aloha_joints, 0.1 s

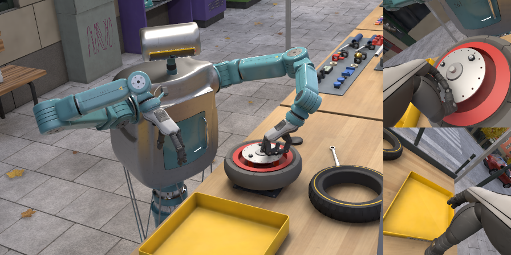R joints 150 66 -104 127 92 -84 61, 447 -261 265, 0 0 -100, 100 0 0, 96, tips 15 -12 123, 21 106 124, 4 106 125. L joints 118 35 -109 85 140 -72 -78, 497 126 116, 0 1 -100, 45 89 1, 2, tips 18 -34 106, 19 -58 107, 7 -43 69. Torso joints 221. Base. Camera 1616 -1013 1020, -73 52 -44, 61 79 -8
[2.065, 0.610, -1.902, 1.480, 2.449, -1.264, -1.366, 0.02, 0.018, -0.034, 0.106, 0.019, -0.058, 0.107, 0.007, -0.043, 0.069, 2.627, 1.147, -1.822, 2.214, 1.601, -1.469, 1.061, 1.00, 0.015, -0.012, 0.123, 0.021, 0.106, 0.124, 0.004, 0.106, 0.125, 0.221, 0.000, 0.000, 0.000]

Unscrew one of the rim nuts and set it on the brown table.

[2.206, 0.745, -2.042, 1.745, 2.342, -0.880, -0.876, 0.00, 0.018, -0.036, 0.104, 0.019, -0.055, 0.106, 0.007, -0.043, 0.066, 2.628, 1.148, -1.821, 2.213, 1.602, -1.471, 1.059, 1.00, 0.015, -0.012, 0.123, 0.021, 0.106, 0.124, 0.004, 0.106, 0.125, 0.220, 0.000, 0.000, 0.000]
